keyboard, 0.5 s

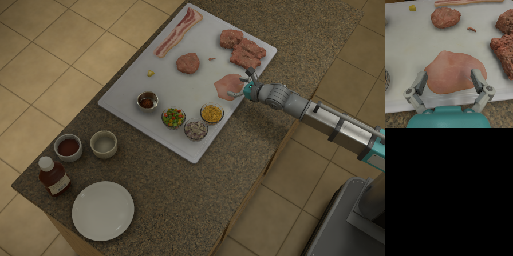R 220 1393 935, -70 47 53, 61 0 79, 70. Camera 1443, 4 88 48, 100 -5 0

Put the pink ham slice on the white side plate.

> a7 f20 w18 k4 l5 x30
